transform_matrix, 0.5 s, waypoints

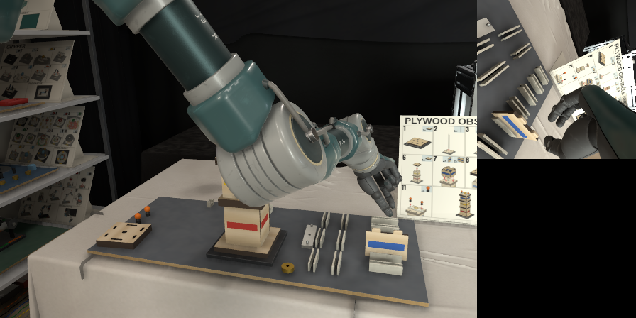R 564 -478 145, 1 -49 -87, 100 3 -1, 20, tips 15 29 124, 24 64 125, 6 64 125, -10 40 66, -22 39 59. Base. Camera -260 -446 498, 90 33 -29, 33 -94 -5
matrix: -0.030 0.999 0.011 0.564 0.869 0.031 -0.493 -0.478 -0.493 -0.005 -0.870 0.145; gripper: 0.020; thumb: 0.015 0.029 0.124; index: 0.024 0.064 0.125; middle: 0.006 0.064 0.125; ring: -0.010 0.040 0.066; little: -0.022 0.039 0.059
base: 0.000 0.000 0.000

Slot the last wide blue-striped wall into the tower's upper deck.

matrix: -0.020 1.000 0.013 0.565 0.867 0.024 -0.497 -0.477 -0.497 0.001 -0.867 0.113; ring: -0.010 0.040 0.065; little: -0.021 0.040 0.059
